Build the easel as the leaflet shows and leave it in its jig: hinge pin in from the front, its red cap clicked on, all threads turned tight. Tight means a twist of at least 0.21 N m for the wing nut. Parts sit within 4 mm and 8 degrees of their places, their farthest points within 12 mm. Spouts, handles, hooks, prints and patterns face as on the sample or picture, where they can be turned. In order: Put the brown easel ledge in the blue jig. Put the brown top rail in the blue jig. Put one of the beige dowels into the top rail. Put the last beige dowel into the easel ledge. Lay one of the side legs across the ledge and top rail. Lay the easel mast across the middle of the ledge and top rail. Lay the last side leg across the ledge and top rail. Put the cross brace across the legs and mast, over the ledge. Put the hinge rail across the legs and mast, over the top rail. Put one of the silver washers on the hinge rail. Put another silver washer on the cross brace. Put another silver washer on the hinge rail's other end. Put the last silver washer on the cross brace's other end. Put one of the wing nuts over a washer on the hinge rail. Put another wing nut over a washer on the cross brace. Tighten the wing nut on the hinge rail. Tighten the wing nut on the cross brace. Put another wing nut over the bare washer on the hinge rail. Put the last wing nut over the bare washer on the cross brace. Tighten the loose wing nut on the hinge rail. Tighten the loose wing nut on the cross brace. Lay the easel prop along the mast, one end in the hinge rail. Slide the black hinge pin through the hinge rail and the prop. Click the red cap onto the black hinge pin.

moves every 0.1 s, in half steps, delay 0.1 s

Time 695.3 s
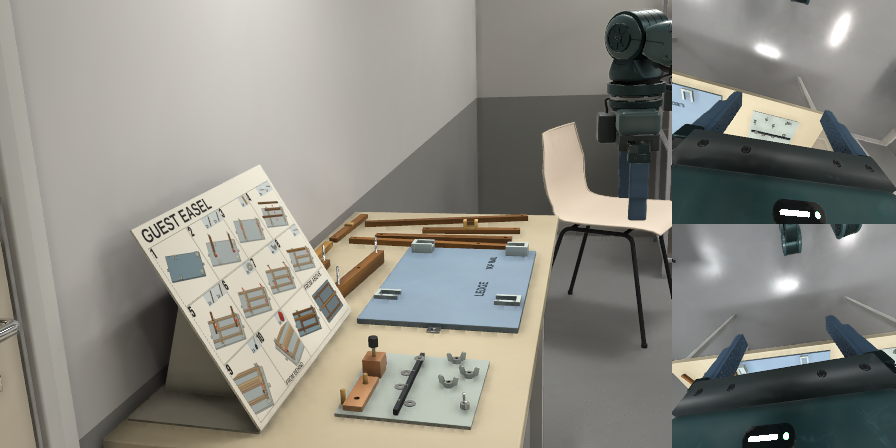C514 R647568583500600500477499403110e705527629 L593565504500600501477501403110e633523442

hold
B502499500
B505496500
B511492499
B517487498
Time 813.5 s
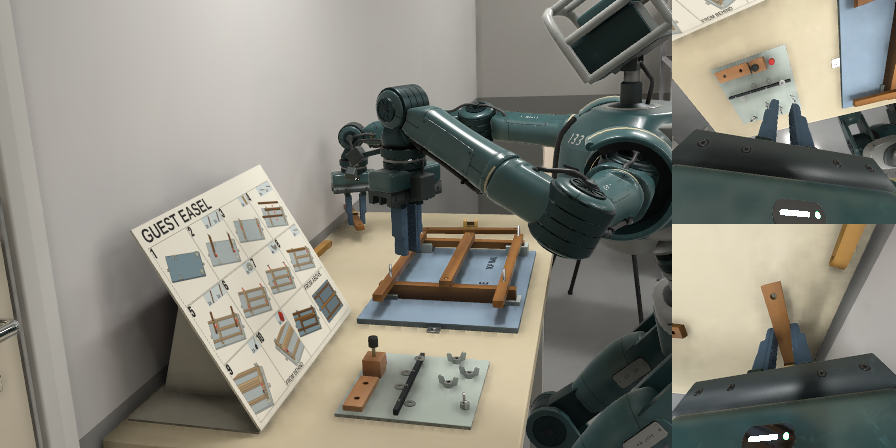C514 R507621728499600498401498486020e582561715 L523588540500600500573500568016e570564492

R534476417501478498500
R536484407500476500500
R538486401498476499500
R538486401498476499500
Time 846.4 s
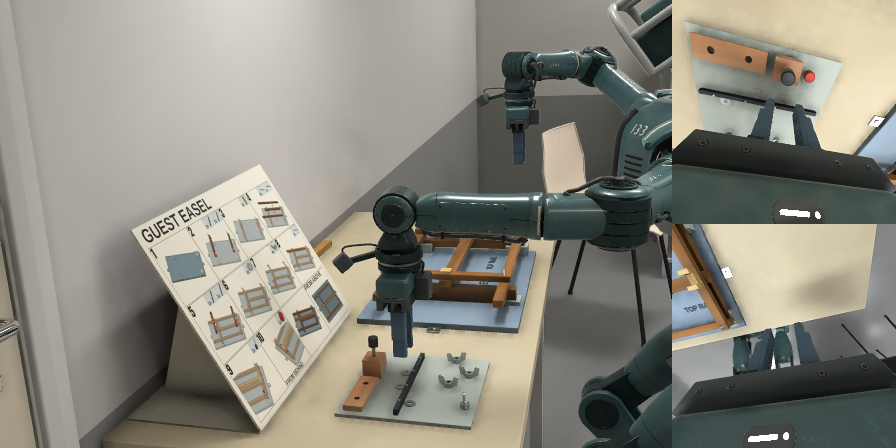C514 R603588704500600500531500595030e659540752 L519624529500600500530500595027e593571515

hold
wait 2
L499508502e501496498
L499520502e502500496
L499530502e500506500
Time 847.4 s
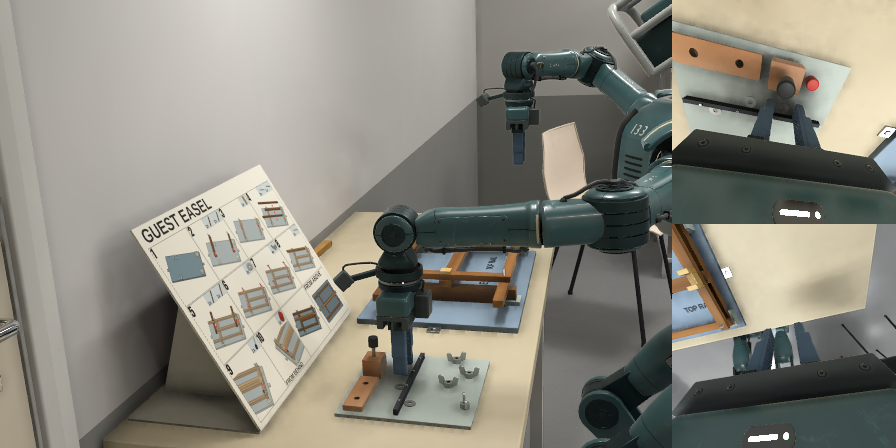C514 R603588704500600500531500595030e659541752 L519632529500600500530500595027e592572515

hold
hold
L501504498500500500473
hold
hold
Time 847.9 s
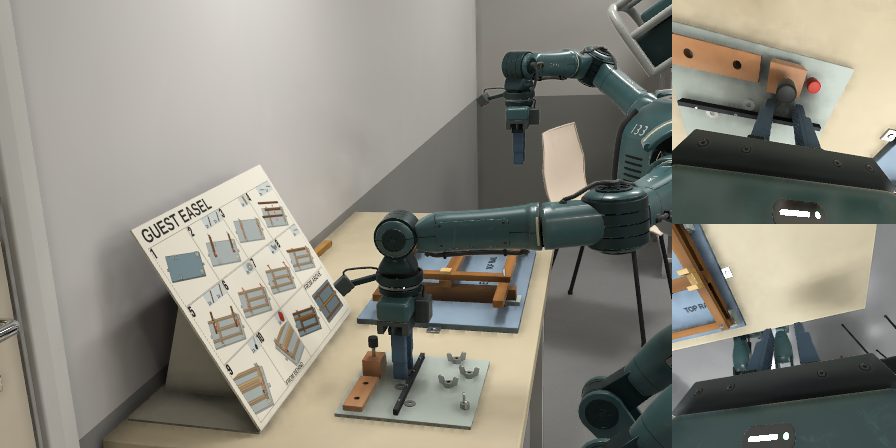C514 R603588704500600500531500595030e659541752 L519632529499600500530500595017e592572515

hold
hold
hold
L500490500
L501474503
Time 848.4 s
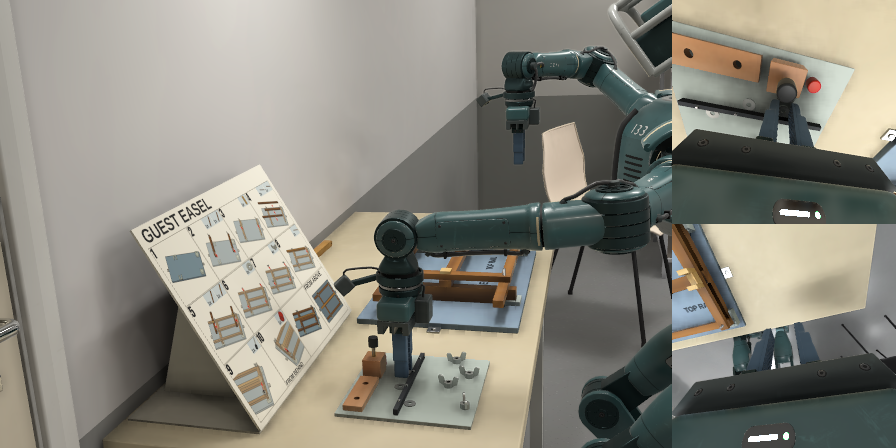C514 R603588704500600500531500595030e659541752 L519632529500600500530500595015e592572515

L501452520
L500440541
L501450572
L502464596
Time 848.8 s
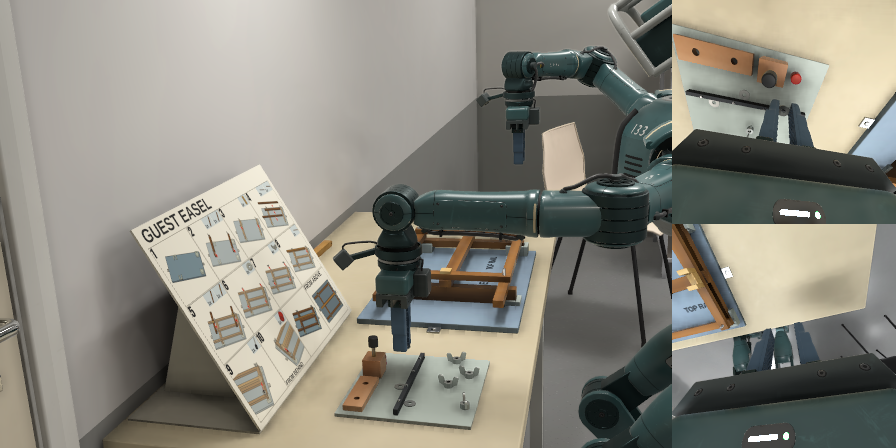C514 R603588704500600500531500595030e659541752 L520621540500600500530501595015e591570516

L502472607
L501474608
L501474608
L501474608
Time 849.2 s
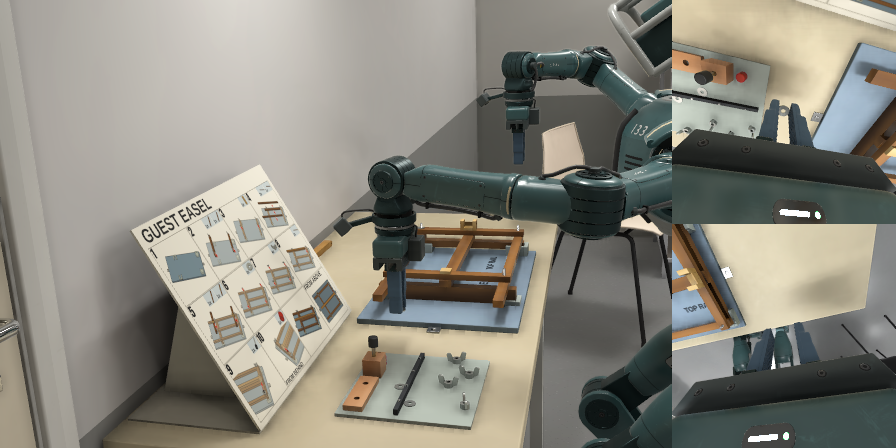C514 R602588704500600500531500595030e659541752 L519615564500600500530500595015e584568524

L503472609e461480553
L501472608
L502474607
L502476607
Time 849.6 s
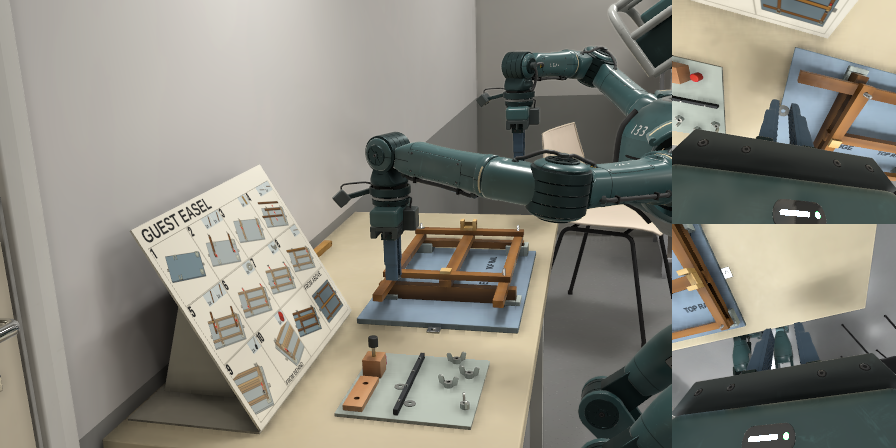C514 R603588704500600500531500595030e659541752 L520609587500600500530500595015e576564536

L501474608
L501476604
L503500588
L501526565
